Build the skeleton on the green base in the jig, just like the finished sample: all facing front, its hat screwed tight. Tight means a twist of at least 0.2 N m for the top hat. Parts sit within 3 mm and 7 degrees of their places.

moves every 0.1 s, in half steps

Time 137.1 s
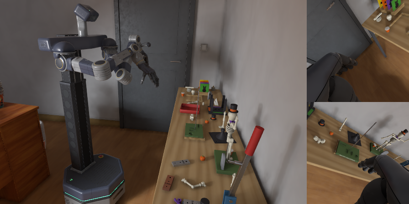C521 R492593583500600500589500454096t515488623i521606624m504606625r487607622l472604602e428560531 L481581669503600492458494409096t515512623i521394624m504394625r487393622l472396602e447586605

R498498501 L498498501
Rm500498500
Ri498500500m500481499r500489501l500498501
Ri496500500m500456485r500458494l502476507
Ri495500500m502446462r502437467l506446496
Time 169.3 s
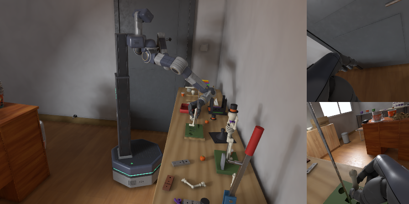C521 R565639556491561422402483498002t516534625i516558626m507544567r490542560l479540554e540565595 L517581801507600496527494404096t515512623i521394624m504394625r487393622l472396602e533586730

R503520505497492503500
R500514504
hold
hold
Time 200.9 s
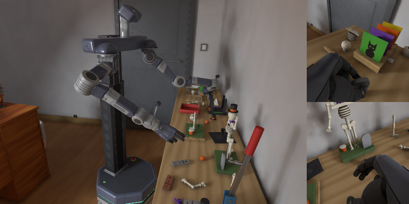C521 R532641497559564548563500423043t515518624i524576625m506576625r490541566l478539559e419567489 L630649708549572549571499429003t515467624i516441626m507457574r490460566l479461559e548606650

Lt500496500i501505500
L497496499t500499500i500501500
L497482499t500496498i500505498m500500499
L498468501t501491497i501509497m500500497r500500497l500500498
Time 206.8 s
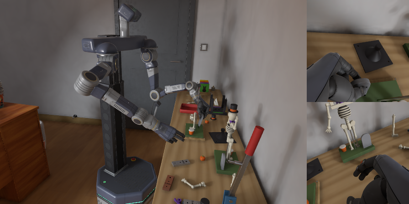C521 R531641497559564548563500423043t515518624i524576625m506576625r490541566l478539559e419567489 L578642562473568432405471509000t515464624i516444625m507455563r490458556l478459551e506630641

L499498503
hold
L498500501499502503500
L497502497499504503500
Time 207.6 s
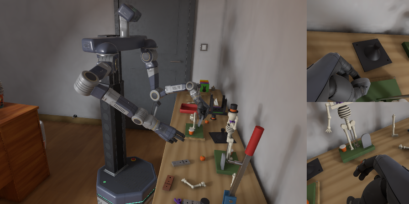C521 R531641497559564548563500423043t515518624i524576625m506576625r490541566l478539559e419567489 L578643561471568432405470511000t516464624i516444625m507455563r490458556l478459551e507630641

hold
L502500504
hold
L503498505
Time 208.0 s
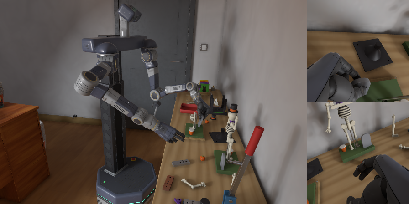C521 R531641497559564548563500423043t515518624i524576625m506576625r490541566l478539559e419567489 L578644561471568432405470511000t516464624i516444625m507455563r490458556l478459551e507630641

L495498504500500491500
L488498503501500482500
L485498500501498478500
L485498500501498478500
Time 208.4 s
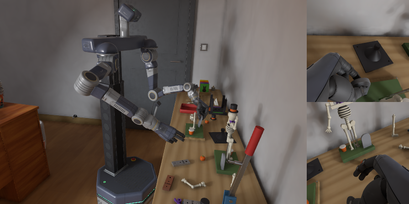C521 R531641497559564548563500423043t515518624i524576625m506576625r490541566l478539559e419567489 L577644562479571433402481510000t516464624i516444625m507455563r490458556l478459551e502631643

L485498500501500478500
L485500500501500478500t501489496
L487502501501500482500
L492506502500500491500
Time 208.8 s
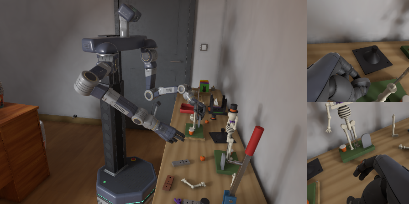C521 R531641497559564548563500423043t515518624i524576625m506576625r490541566l478539559e419567489 L574644561490574433401496510000t516464624i516444625m507455563r490458556l478459551e496632647

L496508502
hold
hold
L499500503500500500500
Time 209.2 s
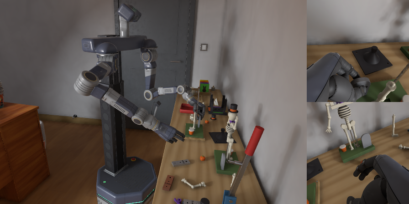C521 R531641497559564548563500423043t515518624i524576625m506576625r490541566l478539559e419567489 L574644561492574433401498510000t516464624i516444625m507455563r490458556l478459551e495632647

hold
hold
hold
hold
hold
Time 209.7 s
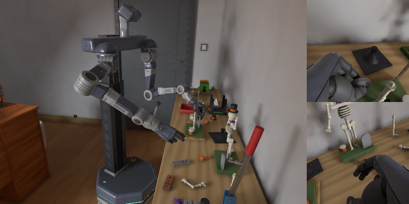C521 R531641497559564548563500423043t515518624i524576625m506576625r490541566l478539559e419567489 L574644561492574433401498510000t516464624i516444625m507455563r490458556l478459551e495632647

L502498504502500504500
L504494505502500508500
L508494503500500513500
L512496501498502519500
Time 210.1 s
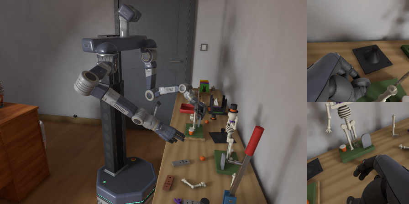C521 R531641497559564548563500423043t515518624i524576625m506576625r490541566l478539559e419567489 L575644561486573433401490510000t516464624i516444625m507455563r490458556l478459551e498632646

L514498502497502523500
L514498502497502523500
L510498502498502519500
L508496503500500513500
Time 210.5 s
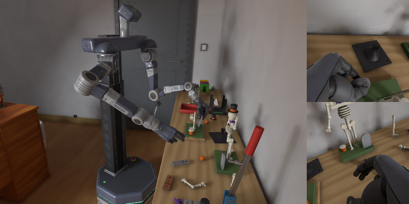C521 R531641497559564548563500423043t515518624i524576625m506576625r490541566l478539559e419567489 L577643561474569432404475512000t516464624i516444625m507455563r490458556l478459551e504630642

hold
L501498502501500502500
hold
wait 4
L498500501
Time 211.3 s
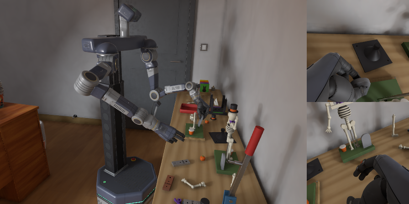C521 R531641497559564548563500423043t515518624i524576625m506576625r490541566l478539559e419567489 L578643561472569433404473512000t516464624i516444625m507455563r490458556l478459551e506630641

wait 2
L499498503
L499498503498500501500
hold
L498500501
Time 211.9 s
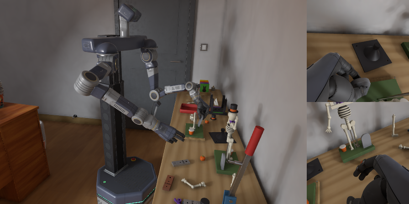C521 R531641497559564548563500423043t515518624i524576625m506576625r490541566l478539559e419567489 L578643561472568432405473512000t516464624i516444625m507455563r490458556l478459551e506630641

L498502501499500498500
L498504501
L499504503
L502502504
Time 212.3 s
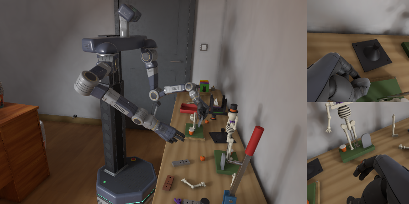C521 R531641497559564548563500423043t515518624i524576625m506576625r490541566l478539559e419567489 L577644561473568432404473512000t516464624i516444625m507455563r490458556l478459551e505630642

L503498505
L503496505
L495498504500500491500
L490498502501500482500
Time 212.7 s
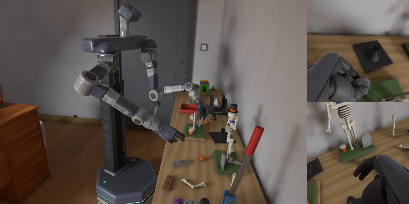C521 R531641497559564548563500423043t515518624i524576625m506576625r490541566l478539559e419567489 L577644562476570432403478512000t516464624i516444625m507455563r490458556l478459551e504630642

L485498500501500478500
L485498500500498476500
L485500500500498476500
L485500500501500478500
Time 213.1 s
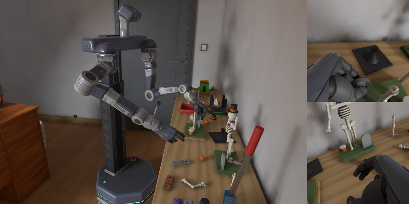C521 R531641497559564548563500423043t515518624i524576625m506576625r490541566l478539559e419567489 L575644561489573433401495511000t516464624i516444625m507455563r490458556l478459551e497632646

L487500501501500482500
L492504502
L496506502t501490497i502512496
L499504503500500500500
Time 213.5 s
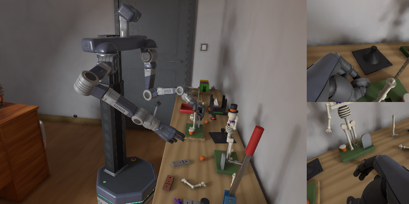C521 R531641497559564548563500423043t515518624i524576625m506576625r490541566l478539559e419567489 L574645561493574433401501511000t515464624i517444626m507455563r490458556l478459551e494632648

hold
hold
hold
Rt500497501i499504501m500497499
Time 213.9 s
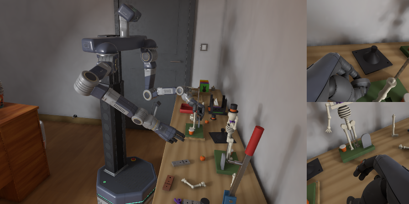C521 R531641497559564548563500423043t515518624i524576625m506575625r490541566l478539559e419567489 L574645561494574433401501511000t515464624i517445626m507455563r490458556l478459551e493632648

Rt500489502i497513502m499484489
Rt500479500i495523500m499470470
Rt500476498i494523498m500475460
Rt500482497i494515497m501487465
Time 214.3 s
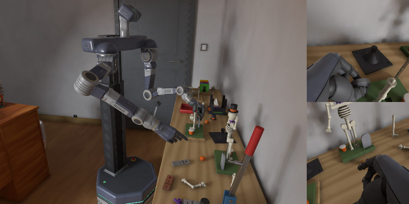C521 R531641497559564548563500423065t515494625i518602625m506545588r490541566l478539559e419567489 L574645561493574433401501511000t515464624i517445626m507455563r490458556l478459551e494632648

Rm501497484
Rm500498493
Rm500500496
hold
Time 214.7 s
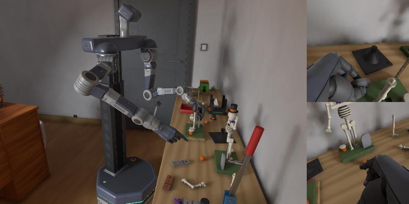C521 R531641497559564548563500423071t515488623i515604624m506543574r490541566l478539559e419567489 L574645561493574433401501511000t515464624i517445626m507455563r490458556l478459551e494632648

hold
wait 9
Rt500511501i500494501 Lt501493498i501507497
Rt500517501i500488501 Lt500498500i500502500
Rt500515501i500489500 Lt500501500i500499500
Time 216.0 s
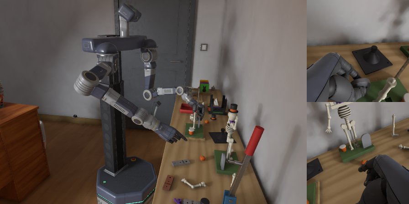C521 R531641497559564548563500423052t515502624i515593627m506543574r490541566l478539559e419567489 L574645561494574433401501511001t515465624i517443626m507455563r490458556l478459551e494632648

Rt500513500i500493499 Lt500502500i500498500
Rt500514500i500491499 Lt500504500i500497500
Rt500513500i500488500 Lt500505500i499493500m500500501r500500501l500500501
Rt500511500i500488500 Lt500505500i499493500m500502504r500500503
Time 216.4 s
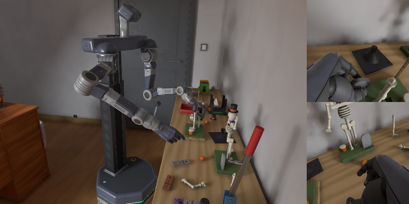C521 R531641497559564548563500423030t515517624i515580625m506543574r490541566l478539559e419567489 L574645561493574433401501511008t515470624i516438626m507455564r490458557l478459552e494632648

Rt500509500i500488500 Lt500503500m500501507r500501503l501502505
Rt500499500i500498500 Lt500501500i499498500m500500505r500502507l500501503
Rt500497500i500499500 Lm500500503l501502504
Rt500499500i500499500 Lm500500502r500501505l501502503
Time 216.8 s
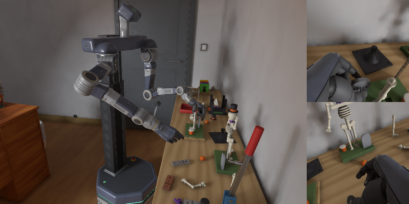C521 R531641497559564548563500423025t515519624i515575625m506543574r490541566l478539559e419567489 L574645561493574433401501511011t515472624i515435626m507457570r490460564l479461556e494632648

Rt500506499i500493499m500500499 Lm499500502l501501503
Rt500505500i500495500m500500501 Lm499500502
Rt500503500i500497500m500501500 Lm500500502
Rt500499500i500501500m500500501 Lm500500502l500500501
Rt500502500i500497500 Lm500500502
Rt500499500i499500500
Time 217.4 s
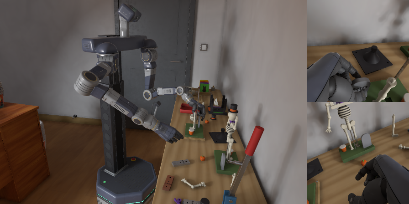C521 R531641497559564548563500423017t515524624i515569625m506543574r490541566l478539559e419567489 L574645561493574433401501511011t515472624i515435626m506457574r490460566l479462559e494632648

Rt500503500i500497500
Rt500499500i499500500
Rt500499500i500501500
Rt500499500i500501500 L501494506
L501476522
L503462540500498500500
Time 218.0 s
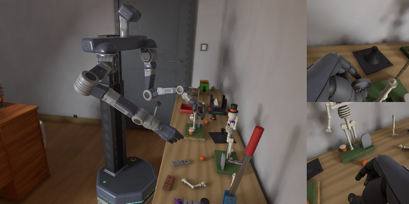C521 R531641497559564548563500423018t515524624i515570625m506543575r490541566l478539559e419567489 L574643563494574433401501511011t515472624i515435626m506457574r490460566l479462559e493632648

L503462554501492502500
L502472561501484502500
L501484565499474503500
L503494569500466504500
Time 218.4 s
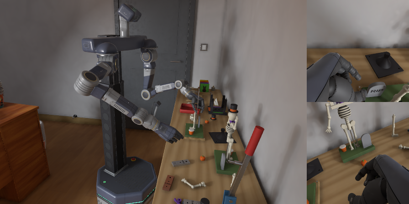C521 R531641497559564548563500423018t515524624i515570625m506543575r490541566l478539559e419567489 L575637576501574433400500499011t515472624i515435626m506457574r490460566l479462559e488632651

L502498572501464506500
L503500573501464506500
L503500573501464506500
L502500572500462504500
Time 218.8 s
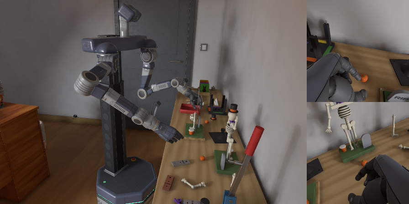C521 R531641497559564548563500423018t515524624i515570625m506543575r490541566l478539559e419567489 L576637592516575436404495471011t515472624i515435626m506457574r490460566l479462559e481631654

L502500572500462504500
L502500572501464506500
L504500571503464505500
L504498571503462505500
